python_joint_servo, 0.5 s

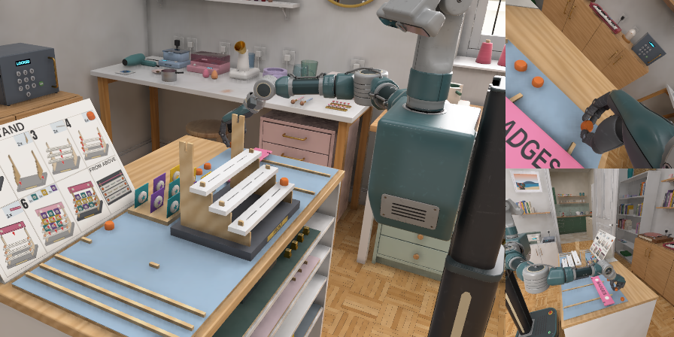R joints 88 58 -96 68 92 -46 0, 675 -372 53, -1 0 -100, 98 19 -1, 14, tips 15 32 124, 24 60 125, 6 63 125, -10 40 57, -22 40 52. Torso joints 622. Base. Camera -57 938 624, 41 -82 -40, -89 -46 4
arm.servo_j([1.536, 1.005, -1.673, 1.194, 1.601, -0.806, -0.008])
arm.gripper.move(0.014)
arm.move_thumb(0.015, 0.032, 0.124)
arm.move_index(0.024, 0.060, 0.125)
arm.move_middle(0.006, 0.063, 0.125)
arm.move_ring(-0.010, 0.040, 0.057)
arm.move_little(-0.022, 0.040, 0.052)
torso.move(0.622)
base.move(0.000, 0.000, 0.000)

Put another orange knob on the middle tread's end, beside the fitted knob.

arm.servo_j([1.669, 1.120, -1.738, 1.689, 1.123, -1.038, 0.872])
arm.gripper.move(0.000)
arm.move_thumb(0.018, 0.061, 0.111)
arm.move_index(0.021, 0.045, 0.119)
arm.move_middle(0.006, 0.047, 0.118)
arm.move_ring(-0.010, 0.043, 0.056)
arm.move_little(-0.022, 0.041, 0.051)
